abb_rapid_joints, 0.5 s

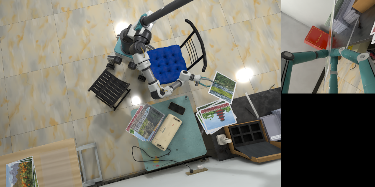R joints 97 42 -108 92 -46 -61 -51, 907 -130 159, 99 11 0, 0 0 -100, 1, tips 0 -4 198, 3 1 200, 8 10 198. Torso joints 11. Base. Camera 467 -800 1866, -9 19 -98, 93 37 -1
MoveAbsJ [97.0,42.2,-108.4,91.7,-46.4,-60.7,-50.7], vmax, fine, tool0;
g_MoveTo 0.7;
Set_thumb [0.0,-4.3,198.2];
Set_index [3.0,0.9,200.0];
Set_middle [7.6,10.3,198.0];
Set_torso [10.6];
Set_base [0.0,0.0,0.0];

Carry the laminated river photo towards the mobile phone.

MoveAbsJ [97.0,42.2,-108.4,91.7,-46.5,-60.7,-50.6], vmax, fine, tool0;
g_MoveTo 78.9;
Set_thumb [0.0,35.5,176.9];
Set_index [-44.6,-25.5,166.0];
Set_middle [44.3,-25.5,165.9];
Set_base [-0.1,0.0,0.0];
